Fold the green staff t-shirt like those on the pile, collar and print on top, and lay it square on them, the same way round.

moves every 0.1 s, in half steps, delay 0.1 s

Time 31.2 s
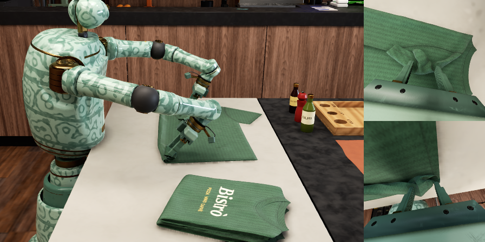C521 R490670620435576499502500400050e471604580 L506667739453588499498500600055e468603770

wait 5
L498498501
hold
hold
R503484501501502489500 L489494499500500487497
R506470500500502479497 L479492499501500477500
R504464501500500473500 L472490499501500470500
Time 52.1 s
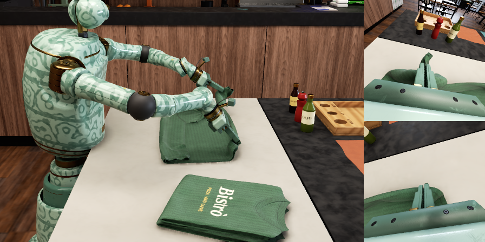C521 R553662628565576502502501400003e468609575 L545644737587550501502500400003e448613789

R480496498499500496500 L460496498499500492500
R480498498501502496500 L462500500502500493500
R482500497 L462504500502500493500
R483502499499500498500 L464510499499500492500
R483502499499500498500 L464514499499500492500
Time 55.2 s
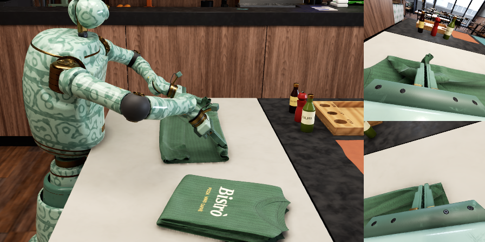C521 R540667627568573501502500400003e465607568 L520659737594534502502500400003e433622796

R485510499500500506500 L483520499
R487508498 L485518499
R489506497499500504500 L487514498
R489504497499500504500 L487512500
R491502499500502506500 L490508501
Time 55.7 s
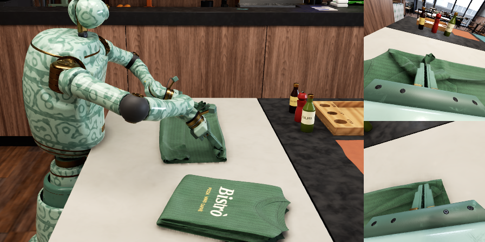C521 R537669627565576501502500400003e464607567 L517664736594534502502500400003e431624796

R493502498501502504512 L492506501500500500515
R497500497501500502500
R496500495501500502518 L497500499500500500527
R498498494 L497498499
R498498494499500503514 L496498499500500500518
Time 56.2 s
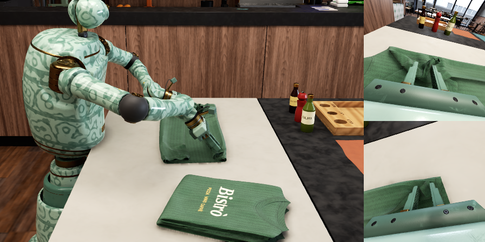C521 R536669626563578501501501400030e464607566 L515665736594534502502500400036e430624796

hold
R499498496499500503500 L501498502501500502500
R499492498501500508500 L503490501500500513500
R499482498501500515500 L504480501499500523500e516468505
R498472501499498517500 L509470501500500532500
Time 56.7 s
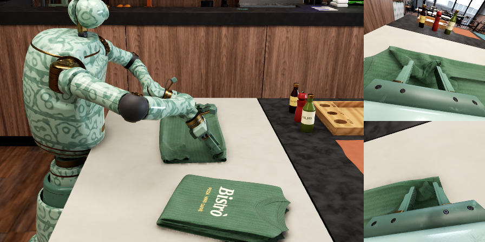C521 R536668625559581501502500400044e464605567 L515664736592540502502500400054e432621797

R500468500499500517496 L511466501500498534496
R500470500499500517500 L513466500498500532500
R502476499500500519497 L514474498498500532500
R503486501500500519500 L517486501498500534500
R504494501499500517497 L517496501498500534496
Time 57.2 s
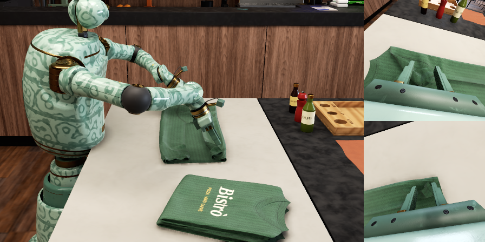C521 R536662625545589501502500400037e467599570 L519657737577564502502500400050e438613796

R509500501499500515500 L519500500498500534500
R511500503501500516496 L521500500499500536500
R514500504501500516500 L523502499499500536500
R516498503499500517497 L523504501498498534495
R518498505499500515500 L523506501500498534500
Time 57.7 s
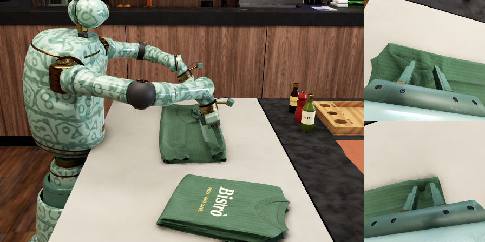C521 R539662626531595501502500400027e470598577 L525657737553585501502500400041e449609790

R520500504499500515500 L525508500500500534500
R522500503499500517500 L529510499498500534500
R521500506501500515500 L530512501497500530500
R512498505501500508500 L519506500500500519500
R503498501499500503497
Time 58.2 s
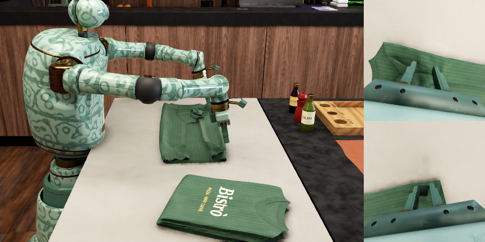C521 R545662627518598501502500400027e474598588 L532660737527596500502500400041e460607780

hold
R498498501 L498498501500500500500
hold
hold
hold
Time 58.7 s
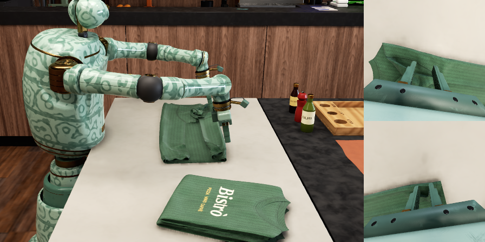C521 R545661627517598500502500400024e475597588 L532660737526597501502500400041e460607780

hold
R495514504501500504500 L497514499500500506500
R492530507500500506500 L497530497499500515500
R490538508501500508500 L496538495500500519500
R489534506501500508497 L495534497500500519503
R487528506501500508500 L493528498499500517500
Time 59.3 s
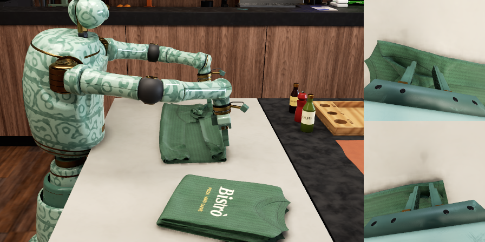C521 R543667628513599501502500400024e475601591 L532666736516599500502500400041e463609775

R485524505499500509500 L491524499499500517500
R486518502499500509500 L491520499499500517500
R486514502501500508500 L489514499501500516500
R485508501501500508500 L487508500500500513500
R483504499500500506500 L483502499501500508503
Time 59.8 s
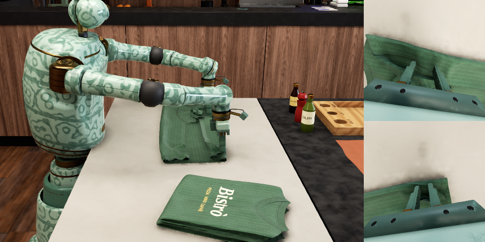C521 R540673629505600500502500400021e475603594 L530671736500600500502500400044e466611770

R483502499500500506500 L477502499500500506500
R480502498500500506500 L470502499500498506500
R480502496500500506500 L466502500500500506500
R480500496500500506500 L464500499500500506500
R480500496500500506500 L460500500500500506497
